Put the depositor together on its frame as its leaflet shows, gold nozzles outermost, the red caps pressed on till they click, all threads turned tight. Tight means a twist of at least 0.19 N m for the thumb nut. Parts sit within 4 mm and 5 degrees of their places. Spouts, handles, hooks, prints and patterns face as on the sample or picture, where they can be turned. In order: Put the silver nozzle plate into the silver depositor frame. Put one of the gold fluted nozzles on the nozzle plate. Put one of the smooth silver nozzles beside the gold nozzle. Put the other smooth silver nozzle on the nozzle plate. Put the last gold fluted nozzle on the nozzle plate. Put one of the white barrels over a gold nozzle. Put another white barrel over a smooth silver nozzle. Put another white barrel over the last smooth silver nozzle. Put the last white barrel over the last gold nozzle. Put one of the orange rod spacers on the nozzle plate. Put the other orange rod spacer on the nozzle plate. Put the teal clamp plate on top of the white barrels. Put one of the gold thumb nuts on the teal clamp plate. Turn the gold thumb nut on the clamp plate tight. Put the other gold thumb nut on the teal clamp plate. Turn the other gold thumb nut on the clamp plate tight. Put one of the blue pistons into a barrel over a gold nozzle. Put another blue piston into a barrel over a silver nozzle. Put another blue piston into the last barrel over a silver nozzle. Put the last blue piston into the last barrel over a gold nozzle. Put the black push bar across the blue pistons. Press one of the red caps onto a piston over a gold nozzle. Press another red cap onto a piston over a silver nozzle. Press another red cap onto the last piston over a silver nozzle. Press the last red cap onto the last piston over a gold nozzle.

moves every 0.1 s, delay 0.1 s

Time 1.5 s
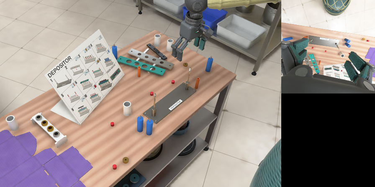C546 R557675484500600499420500439112e676601472

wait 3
Re499495501
Re499492502
R500501499e499490503
Re498490503
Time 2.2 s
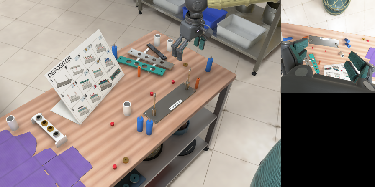C546 R557675484500600499420500439112e676598473

Re498488503
Re497486504
Re497485504
Re497484504
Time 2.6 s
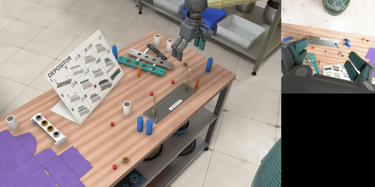C546 R557675484500600499420500439112e675593474

Re496483504
R499500500e496482504
Re495483504
Re496484504
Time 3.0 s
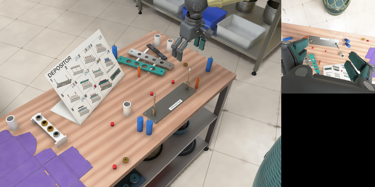C546 R557675484500600499420500439112e673585476

Re496484504
Re496483504
Re495483504
Re495483504
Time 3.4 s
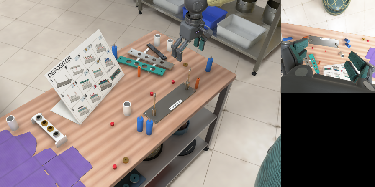C546 R557675484500600499420500439112e671578478

R500500500e495484504
Re495484504
R500499500e495487503
Re496489503
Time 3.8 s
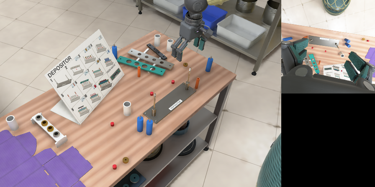C546 R557675484500600499420500439112e668571480

Re497492502
Re498494501
hold
Re499497501
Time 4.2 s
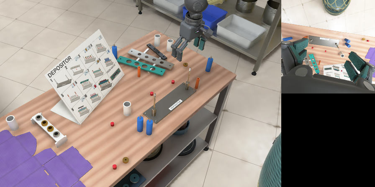C546 R557675484500600499420500439112e667569480

hold
hold
hold
hold
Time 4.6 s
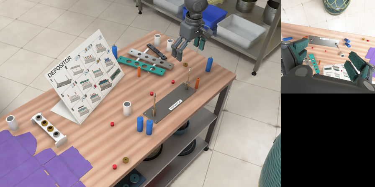C546 R557675484500600499420500439112e667568480

hold
B500500505
B500500513
B500500522
R498499499 B500500530
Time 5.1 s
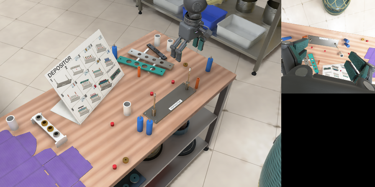C546 R554675481500600499422500437112e663568481

B500500539
R499500499 B500500548
R499500498 B500500555
B500500561
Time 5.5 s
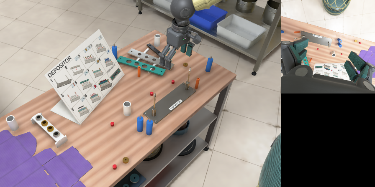C546 R539675466500600499431500428112e645568479

B500500566
B500500572
B500500576
R499500499 B500500579
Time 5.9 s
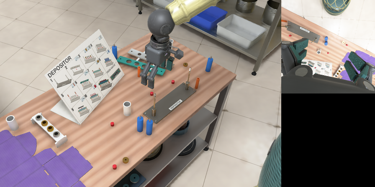C546 R519675438500600499447500415112e620568473

B500500581
B500500581
B500500581
B500500580
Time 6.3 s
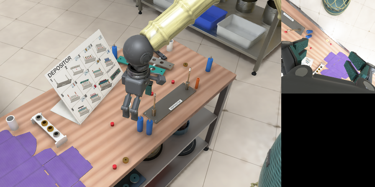C546 R503675401501600500469500405112e593568459

B500500577
B500500575
B500500571
B500500565
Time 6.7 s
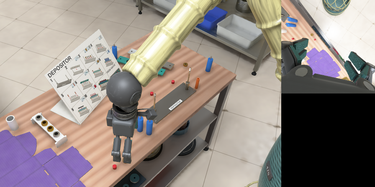C546 R498675363501600500492500400112e572568441

B500500560
B500500553
R501500501 B500500545
B500500537
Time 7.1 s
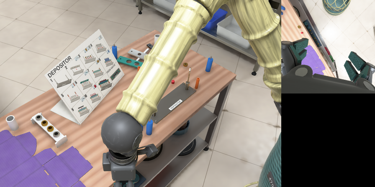C546 R499675334501600500509500400112e560568425

B500500528
R500499501 B500500519
B500500510
R500500502 B503500503
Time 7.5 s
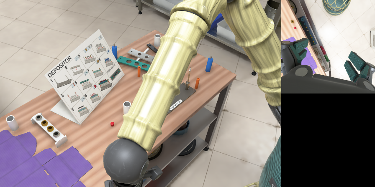C546 R502675322501600500517500401112e556568418

B511500500
B522500500
B533500500
B543500500
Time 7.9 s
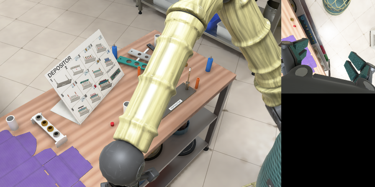C546 R496674321500600500517500401112e547568417

R499500499 B552500500
B557500500
B559500501
B561500501
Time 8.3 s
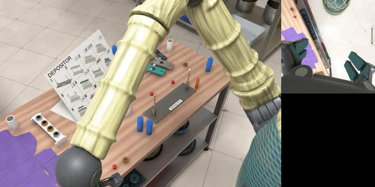C546 R473675317501600500517500401112e523568413

B559500501
B554500501
B547500501
B538500500
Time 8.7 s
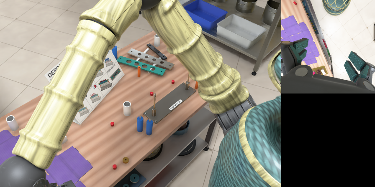C546 R448675313501600500517500402112e500568409

B528500500
B516500500
B505500498
B500500492
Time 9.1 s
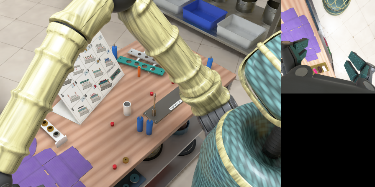C546 R438675311501600500517500402112e492568408

B499500482
B499500471
R498501502 B500500461
B500500451
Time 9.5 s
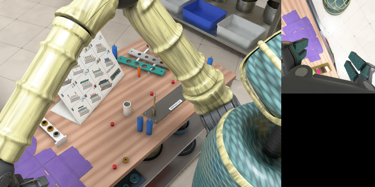C546 R437675321501600500511500401112e498568416

R501499501 B500500444
R501499501 B499500437
B500500431
B500500426
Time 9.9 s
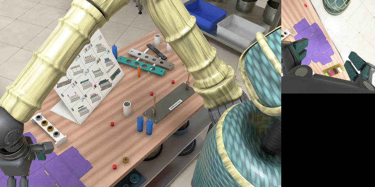C546 R435675351501600500493500400112e513568434

B500500422
R501500500 B500500420
B500500420
B500500421
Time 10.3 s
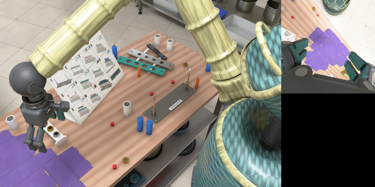C546 R441675390501600499470500405112e536568452

B500500423
B500500426
B500500431
B500500438
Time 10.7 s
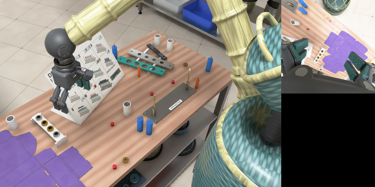C546 R455675425500600499449500414112e561568464

B500500445
R499500499 B500500453
R499500499 B500500461
R499500499 B500500471
